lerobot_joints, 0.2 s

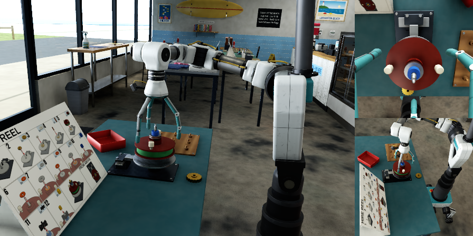R joints 106 20 -89 94 -81 94 6, 484 46 150, 0 0 -100, -36 -93 0, 160, tips 0 -87 199, 75 43 200, -75 43 200. Torso joints 267. Base. Camera 105 1030 540, 28 -92 -29, -95 -30 5
{"j1.pos": 105.7, "j2.pos": 20.1, "j3.pos": -88.9, "j4.pos": 94.5, "j5.pos": -80.9, "j6.pos": 93.5, "j7.pos": 6.0, "grip.pos": 91, "thumb_x.pos": 0.0, "thumb_y.pos": -86.7, "thumb_z.pos": 199.5, "index_x.pos": 74.6, "index_y.pos": 43.3, "index_z.pos": 199.5, "middle_x.pos": -74.6, "middle_y.pos": 43.2, "middle_z.pos": 199.8, "t1.pos": 266.6, "forward.pos": 0.0, "left.pos": 0.0, "turn_left.pos": 0.0}

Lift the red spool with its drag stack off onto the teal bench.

{"j1.pos": 104.0, "j2.pos": 20.3, "j3.pos": -90.8, "j4.pos": 95.4, "j5.pos": -82.8, "j6.pos": 91.1, "j7.pos": 6.5, "grip.pos": 91, "thumb_x.pos": 0.0, "thumb_y.pos": -86.6, "thumb_z.pos": 199.5, "index_x.pos": 74.6, "index_y.pos": 43.4, "index_z.pos": 199.6, "middle_x.pos": -74.6, "middle_y.pos": 43.3, "middle_z.pos": 199.8, "t1.pos": 265.8, "forward.pos": 0.0, "left.pos": -0.1, "turn_left.pos": 0.0}
